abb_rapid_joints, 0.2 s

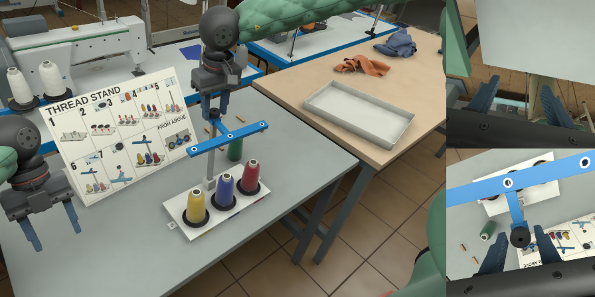R joints 137 32 -124 113 -56 73 67, 664 -79 303, 0 -1 -100, 5 100 -1, 41. L joints 99 62 -94 114 -64 107 -125, 608 339 182, -43 0 -90, 0 -100 0, 63. Torso joints 542. Base. Camera 164 304 745, 57 -48 -67, -59 -80 8
T_ROB_R: MoveAbsJ [137.0,31.5,-123.9,112.8,-55.5,72.5,66.8], vmax, fine, tool0;
T_ROB_R: g_MoveTo 40.9;
T_ROB_L: MoveAbsJ [99.2,62.5,-93.9,114.2,-63.9,107.4,-125.1], vmax, fine, tool0;
T_ROB_L: g_MoveTo 62.7;
Set_torso [542.4];
Set_base [0.0,0.0,0.0];

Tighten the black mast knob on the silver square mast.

T_ROB_R: MoveAbsJ [133.2,33.4,-119.2,112.8,-58.6,75.7,41.1], vmax, fine, tool0;
T_ROB_L: MoveAbsJ [99.1,62.5,-93.9,114.2,-64.0,107.3,-125.1], vmax, fine, tool0;
